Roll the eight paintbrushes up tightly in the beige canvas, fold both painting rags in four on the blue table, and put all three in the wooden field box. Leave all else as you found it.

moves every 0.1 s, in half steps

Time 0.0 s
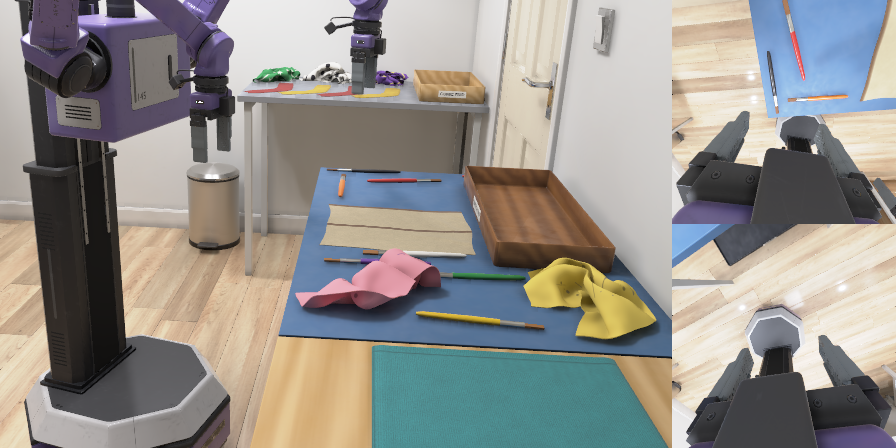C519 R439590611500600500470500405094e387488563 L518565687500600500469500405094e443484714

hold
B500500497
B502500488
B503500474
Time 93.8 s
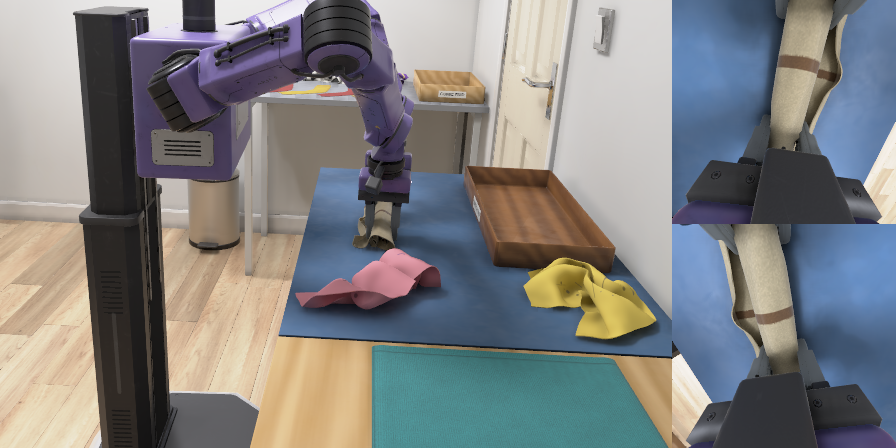C519 R526618576501599511599500489037e500518504 L529618609498599490401500511037e503511674

hold
hold
hold
hold
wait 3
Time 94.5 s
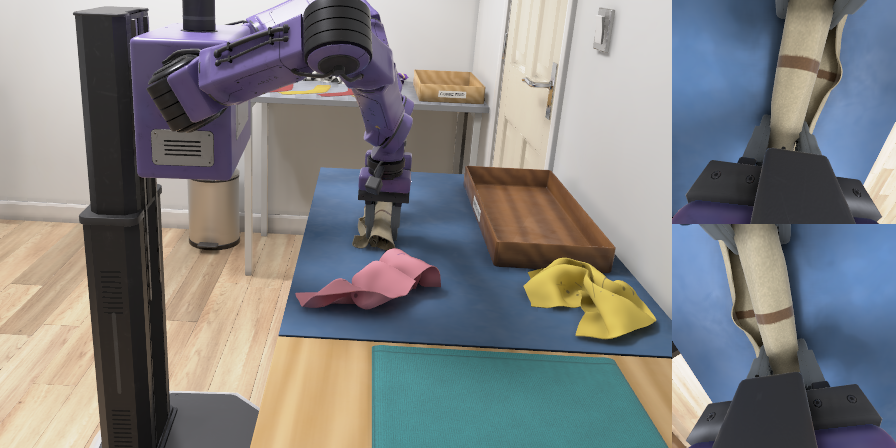C519 R526618576501599511599500489037e500518504 L529618609498599490401500511037e503511674

hold
hold
hold
hold
hold
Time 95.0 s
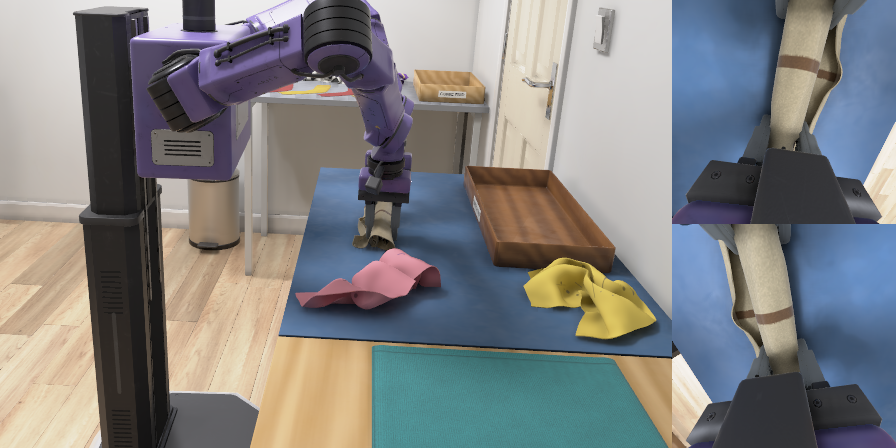C519 R526618576501599511599500489037e500518504 L529618609498599490401500511037e503511674

hold
hold
hold
hold
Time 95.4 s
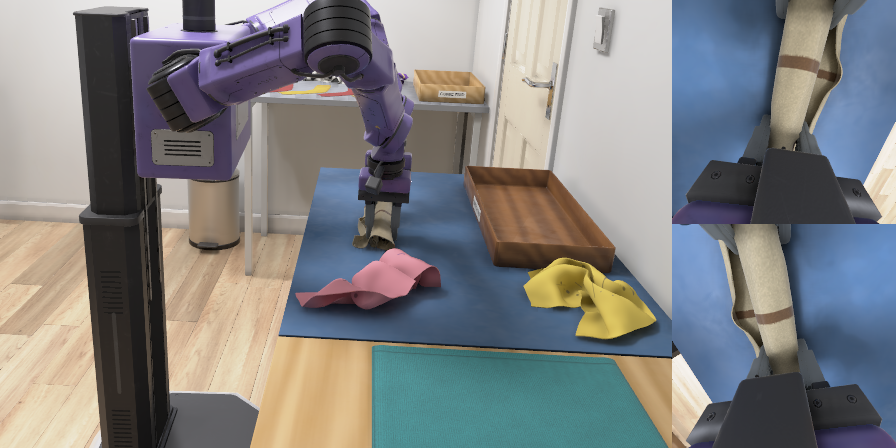C519 R526618576501599511599500489037e500518504 L529618609498599490401500511037e503511674

hold
hold
hold
hold
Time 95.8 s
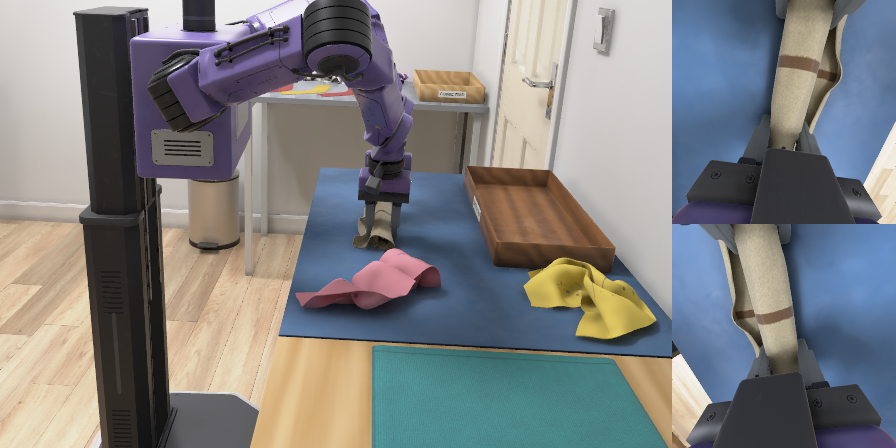C519 R526618576501599511599500489037e500518504 L529618609498599490401500511037e502511674

hold
hold
hold
hold
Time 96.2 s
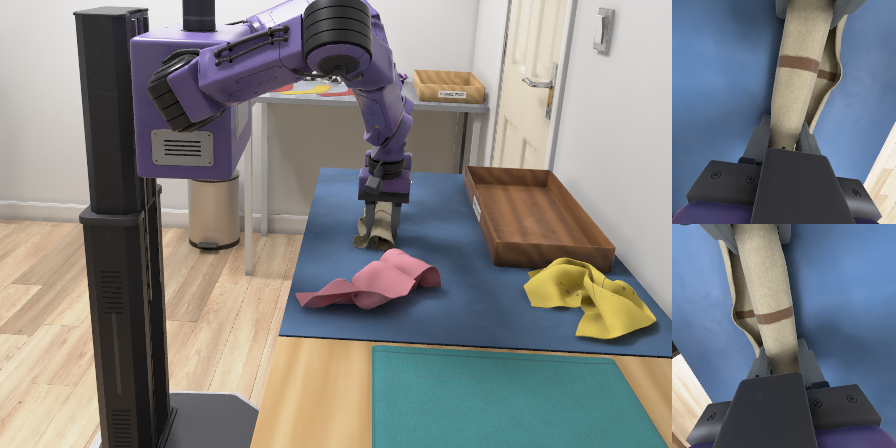C519 R526618576501599511599500489037e500518504 L529618609498599490401500511037e502511674

hold
hold
hold
hold
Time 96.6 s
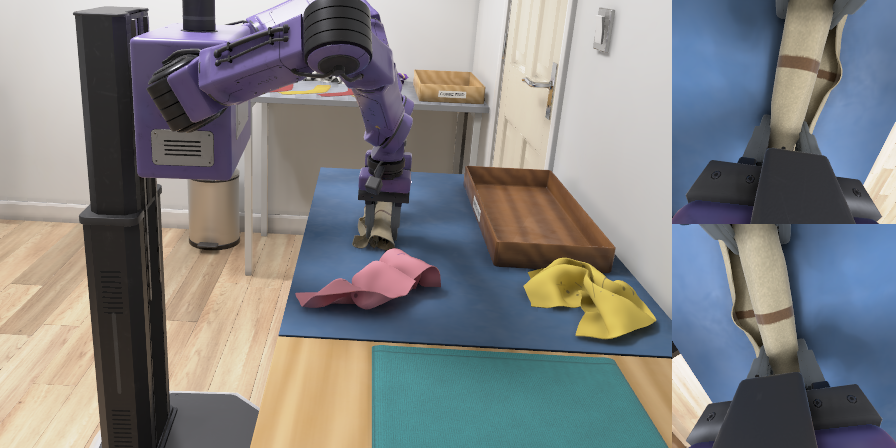C519 R526618576501599511599500489037e500518504 L529618609498599490401500511037e502511674

hold
hold
hold
hold
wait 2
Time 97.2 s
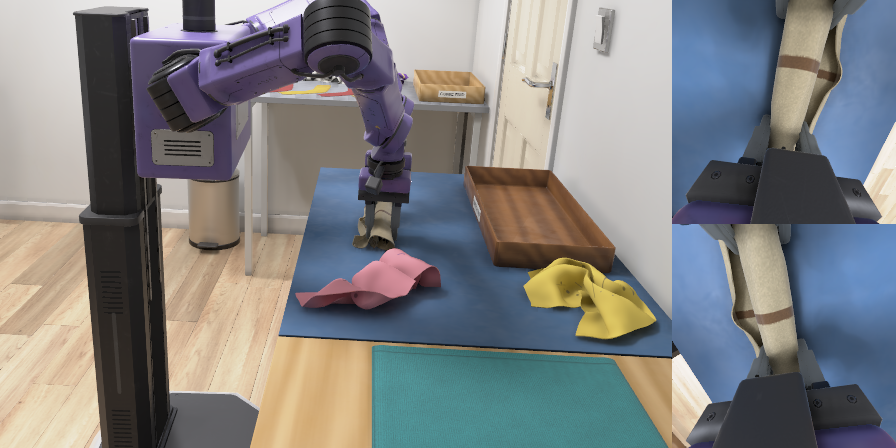C519 R526618576501599511599500489037e500518504 L529618609498599490401500511037e503511674

hold
hold
R500502500500500500497
R500502500500500500496
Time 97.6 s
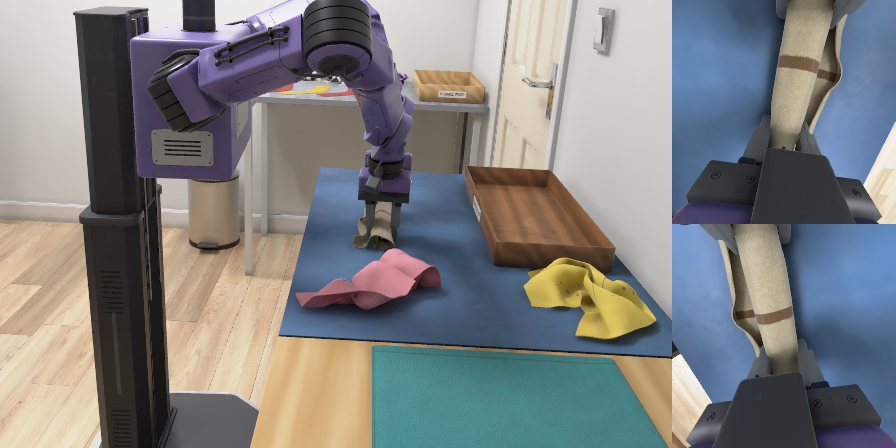C519 R526618576501599511599500489036e500518504 L529618609498599490401500511037e503511674

R500502500500500500508
hold
hold
hold
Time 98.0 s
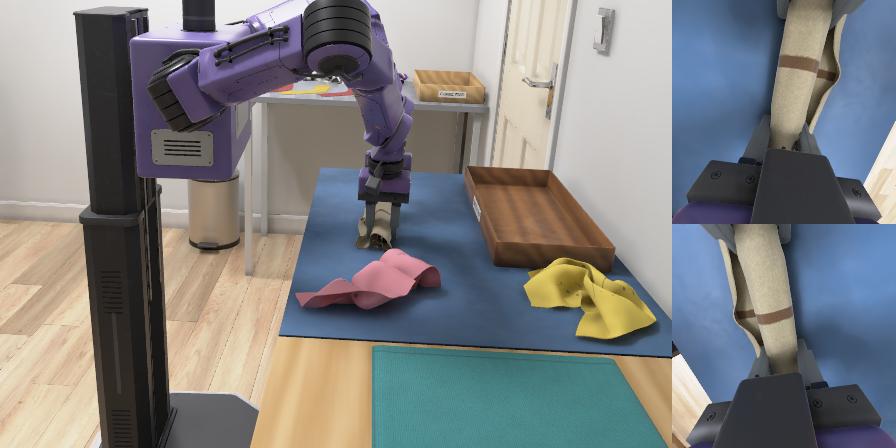C519 R525618576501599511599500489035e500518504 L529618609498599490401500511037e503511674

hold
hold
hold
hold
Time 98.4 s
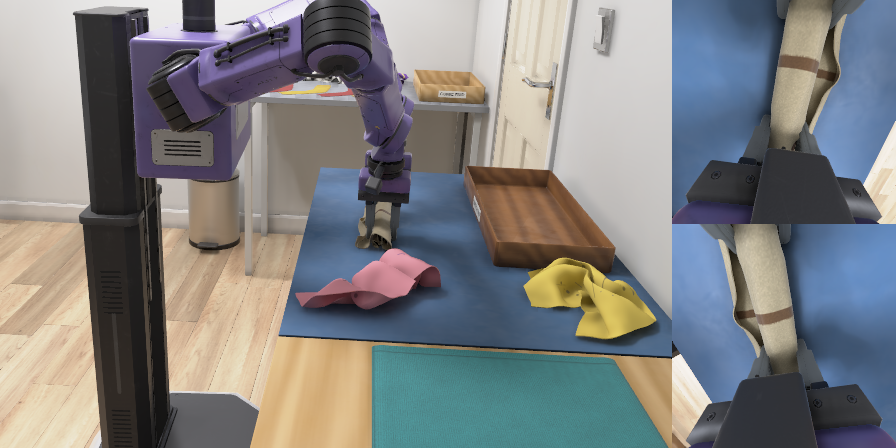C519 R526618576501599511599500489035e500518504 L529618609498599490401500511037e503511674

hold
hold
R498496501499500498500 L500498500499500498500
R498490501499500496500 L500490500499500496500
R500478503498500489500 L501478502499500490500
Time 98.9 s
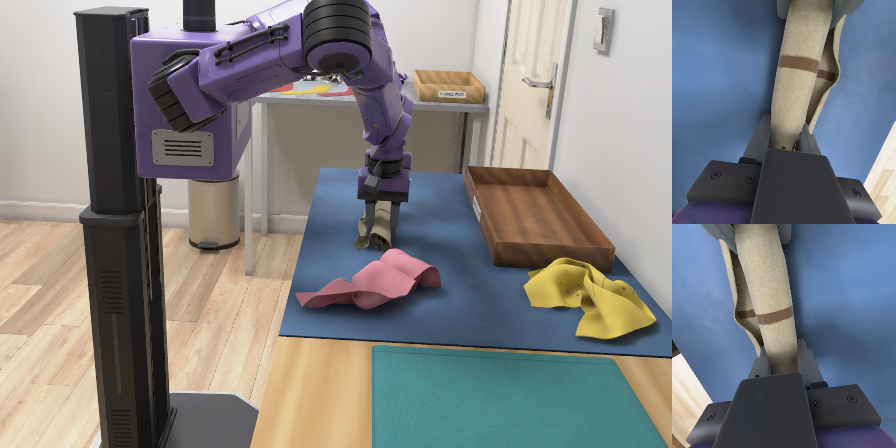C519 R525617576503599510599498489035e500517505 L529617609500599489401501511037e502510675

R501466504498500483508e486474499 L503466503498500483497
R504456507497500479500 L505458506497500479496
R508452512498500473508 L508452512496500474500
R517452522495498470500 L516452521497500469497
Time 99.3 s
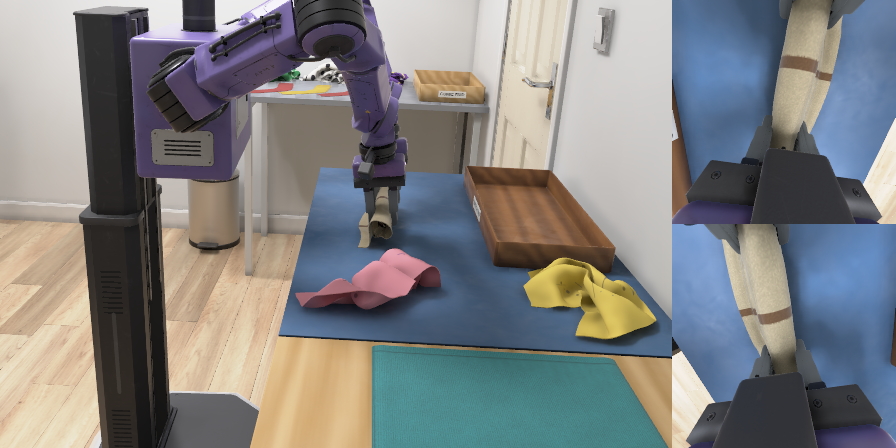C519 R526611577514599509599487489032e497512505 L530611610510599488401512511033e497503675

R525454534495498467508 L523454533495500467500e449446515
R534458548495498467500 L532458546495498467500e450454522
R540462558497498469500 L538462559497498469500e451462526
R537474555498498473500 L536474554498498473500e462470520
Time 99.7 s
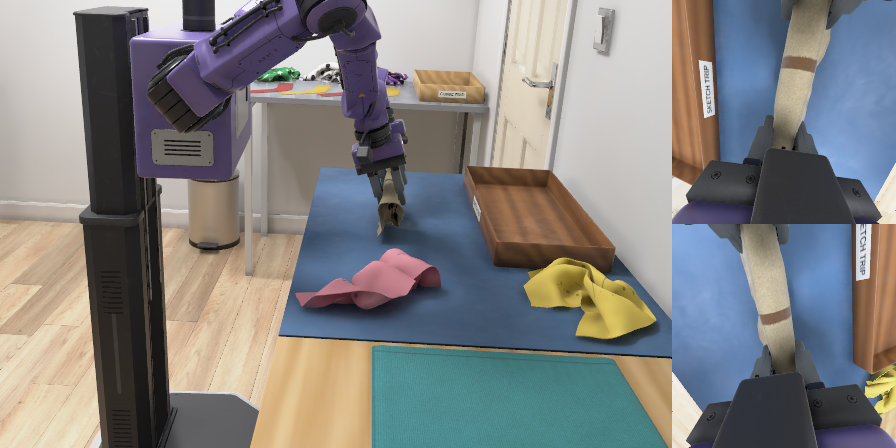C519 R531604584532595507595469490030e497504514 L535604617529595486405531510030e489494678

L522486534
R510494515
hold
hold
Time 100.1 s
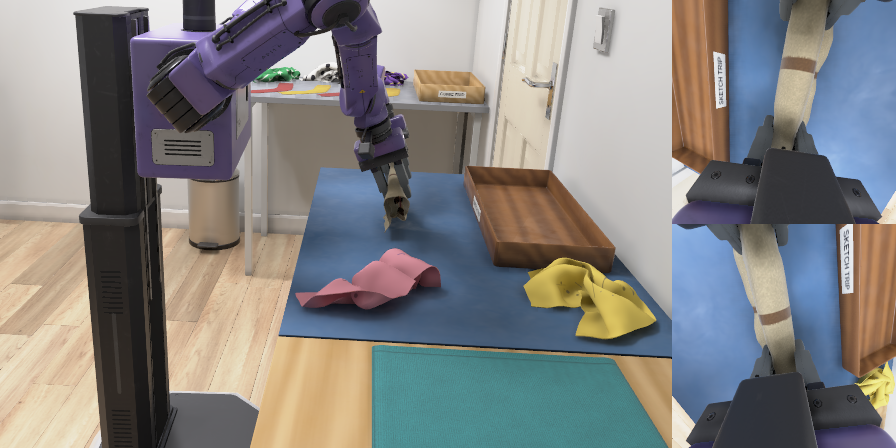C519 R534602589539592507592462491030e497503519 L537602622536592486408537510030e486492680

L500500500
hold
hold
hold
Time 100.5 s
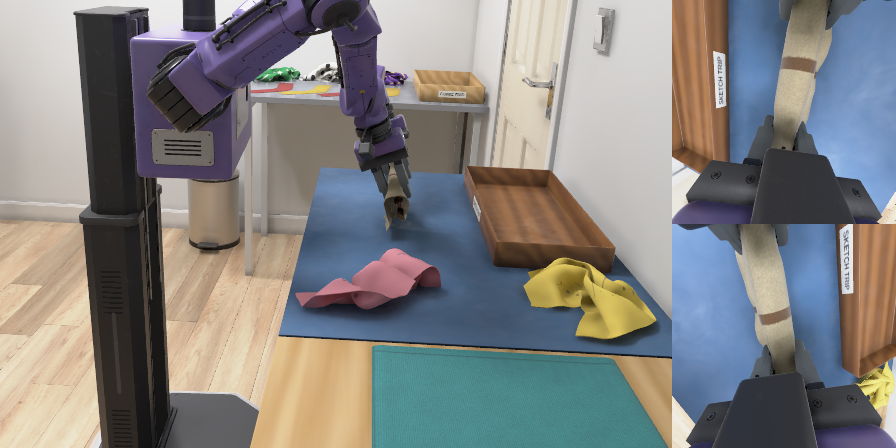C519 R534602589539592507592462491030e497503518 L537602622536592486408537510030e486492680

hold
hold
hold
hold
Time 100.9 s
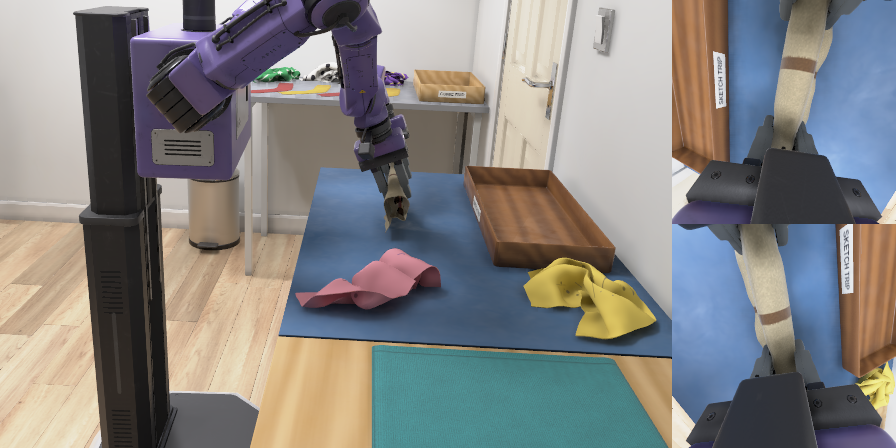C519 R534602589539592507592462491030e497503518 L537602622536592486408537510030e486492680

R504500507500500497497 L504498507500500497497
R510500518500500494496 L507496518499500493496
R522498534499500487500 L519494537498498486500
R531494550497500481500 L528494553497498479500
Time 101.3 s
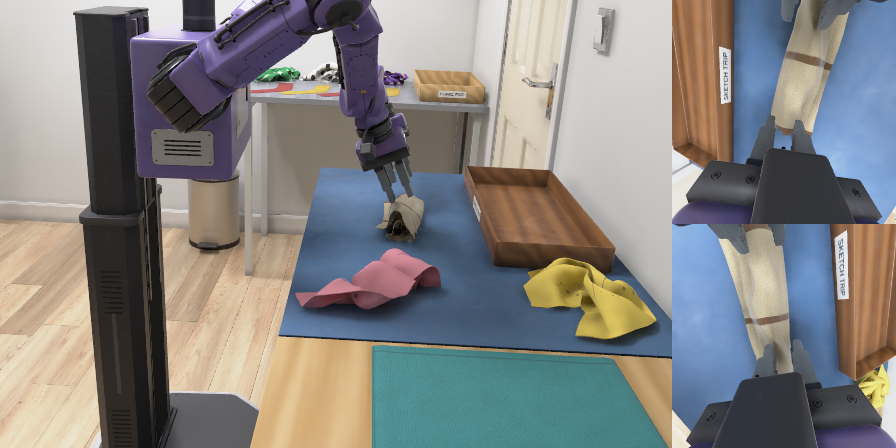C519 R536602591541591507591459491026e498503521 L539602624539591486409541509026e485492681

R538494565497498476500 L537494566497498476500
R543494577498498473500e515504585 L540496574498498473500
R546496580496496471500e514512586 L543496577498496473500
R548496580498496473500e513518585 L544498578498496473500
